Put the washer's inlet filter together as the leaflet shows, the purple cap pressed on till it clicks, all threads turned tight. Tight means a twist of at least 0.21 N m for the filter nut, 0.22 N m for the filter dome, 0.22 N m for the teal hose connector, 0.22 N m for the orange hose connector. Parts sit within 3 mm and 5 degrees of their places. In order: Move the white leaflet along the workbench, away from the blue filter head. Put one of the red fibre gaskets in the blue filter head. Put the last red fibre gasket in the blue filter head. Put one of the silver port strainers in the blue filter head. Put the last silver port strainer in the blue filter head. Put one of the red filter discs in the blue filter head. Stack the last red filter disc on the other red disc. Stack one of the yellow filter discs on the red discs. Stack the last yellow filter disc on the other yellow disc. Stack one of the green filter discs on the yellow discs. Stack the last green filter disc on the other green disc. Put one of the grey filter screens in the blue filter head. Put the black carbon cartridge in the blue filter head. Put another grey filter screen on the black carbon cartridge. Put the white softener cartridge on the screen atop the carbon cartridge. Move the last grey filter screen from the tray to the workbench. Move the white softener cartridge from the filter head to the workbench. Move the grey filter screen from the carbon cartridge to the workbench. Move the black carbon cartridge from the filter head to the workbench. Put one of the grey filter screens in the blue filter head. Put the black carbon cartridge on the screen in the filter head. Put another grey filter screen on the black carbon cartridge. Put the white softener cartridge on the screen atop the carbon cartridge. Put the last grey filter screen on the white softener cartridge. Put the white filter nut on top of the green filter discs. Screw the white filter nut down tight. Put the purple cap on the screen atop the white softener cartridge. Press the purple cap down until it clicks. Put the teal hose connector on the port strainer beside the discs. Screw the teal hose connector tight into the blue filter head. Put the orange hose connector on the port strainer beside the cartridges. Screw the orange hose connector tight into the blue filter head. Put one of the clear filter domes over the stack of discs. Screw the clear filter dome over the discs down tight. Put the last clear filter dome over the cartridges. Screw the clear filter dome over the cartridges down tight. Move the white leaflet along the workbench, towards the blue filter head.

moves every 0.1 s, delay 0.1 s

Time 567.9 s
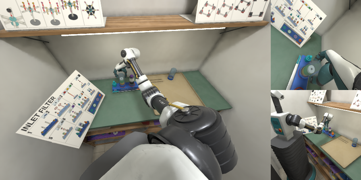C551 R468631389500600500402501519051t515514624i524579625m506579625r490540560l479540554e522609319 E462550

R499499499501557500500
R499498499500557500500
R499498499500558500500r499501499l500501499
R499498499500558499500
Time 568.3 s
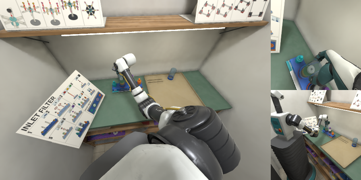C551 R468631389499600499452500588051t515513624i524579625m506579625r491541558l479541552e510619305 E462550

R499498499500559499500
R499498499500559499500r500501499
R499498499500558499500
R499498499500558498500
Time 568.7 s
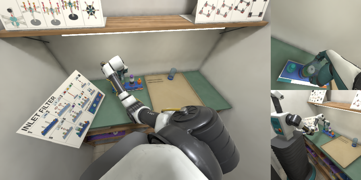C551 R468631389499600499528501596051t514513624i524579625m506579625r490542557l478541551e495615302 E462550

R499498500500557498500
R499498500500554499500t504515499r500501499
R499497499500550499500
R500497499500534499500
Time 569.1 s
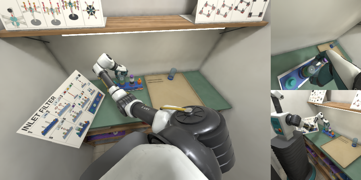C551 R468631389500600500581501558051t513513624i524578625m506579625r490543556l478541551e487604308 E462550

hold
R500497499500504500500
Rt506515498i499494500
R500497500
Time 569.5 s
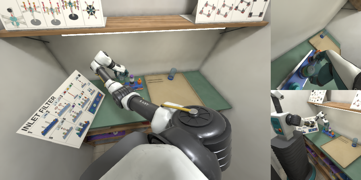C551 R468631389500600499595500532051t514513625i524579625m506579625r490543556l478541551e484596312 E462550

hold
hold
R500498500501499500500t502508499i500496499m500497499
R500498500501498500500t500501500i500499500m500499500
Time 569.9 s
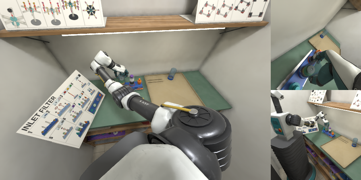C551 R468631389500600499595500532051t515513624i523579626m506579625r490543556l478541551e483596312 E462550

R500498500500496500500t500498500i500502500m500502500
R500498500500491500500t500497500i500504500m500504500
R500499500500475500500t501494500i500507500m500507500r500499502l500499502
R500499498500458500500r500498504
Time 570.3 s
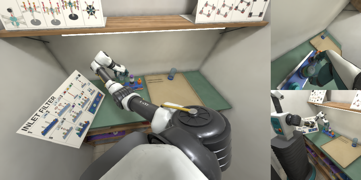C551 R468631389500600500593500537056t514511624i523581625m506581625r490543556l478541551e484597311 E462550

R500499497500447500500t500497500i500503500r500499503l500498505
R500498497500445500500r500499506
R500498498500445500500t500501500
R500498499501444500500r500500504l501500502
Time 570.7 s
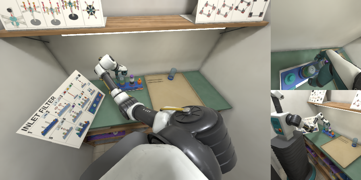C551 R468631389500600499544501590066t515506624i523587626m506587625r490541562l478539556e495615302 E462550

R500498499501444500500r500500502l501500502
R500498499500444500500r500500502
R500498499500444500500l500500502
R500498499500443501500r500499501
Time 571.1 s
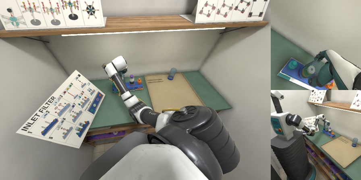C551 R468631389501600500480500598065t515507624i523587625m506587625r490541565l479539558e505619303 E462550

R500498498499444501500
R500498498499444501500
R500498499499444501500
R500498499499444501500
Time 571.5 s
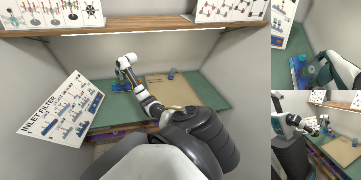C551 R468632389501600500412501548065t515507624i523587625m506587625r490540566l479539560e521613315 E462550

R500497499499445501500
R500497498499448501500
R500497498499463501500
hold
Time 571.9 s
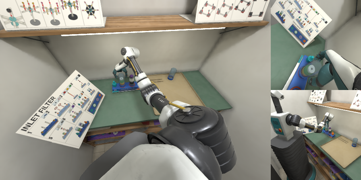C551 R468631389500600500402500479065t515507624i523587625m506587625r490540566l479539560e516600326 E462550

R500497498500495500500
hold
hold
Rt500505500i500495500m501495500
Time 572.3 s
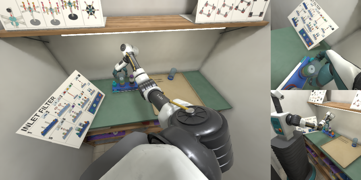C551 R468631389500600500405500470065t515507624i523587625m506587625r490540566l479539560e515598326 E462550

hold
Rt500505500i500495500m500495500
Rt500504500i500495500m500495500
Rt500504500i500495500m500495500
